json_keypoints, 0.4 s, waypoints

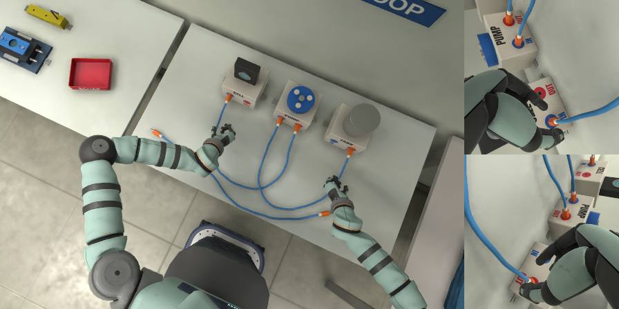R 540 -232 89, 62 -38 -68, 39 91 -14, 17, tips 13 19 105, 13 60 105, 5 36 62. L 548 204 91, 53 55 -65, -63 77 13, 17, tips 13 -19 104, 13 -61 106, 6 -36 62. Base. Camera 287 47 1214, 17 7 -98, 41 -91 0
{"right": {"points": [464.8, -187.0, 171.3, 532.5, -249.1, 91.9, 547.0, -215.8, 86.7], "thumb": [12.5, 19.0, 104.7], "index": [12.6, 60.3, 105.0], "middle": [5.2, 36.4, 62.4]}, "left": {"points": [485.2, 138.8, 168.6, 536.8, 218.5, 93.0, 560.1, 190.2, 88.1], "thumb": [12.8, -18.8, 104.3], "index": [12.8, -60.6, 105.8], "middle": [5.7, -36.3, 62.1]}, "base": [0.0, 0.0, 0.000]}

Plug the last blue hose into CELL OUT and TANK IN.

{"right": {"points": [416.4, -164.2, 157.6, 464.1, -243.8, 79.3, 487.7, -216.1, 74.1], "thumb": [12.3, 19.0, 104.8], "index": [12.5, 60.0, 105.0], "middle": [5.6, 36.6, 62.2]}, "left": {"points": [467.3, 231.6, 156.9, 479.2, 325.8, 81.3, 512.3, 310.3, 76.2], "thumb": [12.7, -18.9, 104.3], "middle": [5.7, -36.3, 62.3]}, "base": [0.2, 0.0, 0.000]}
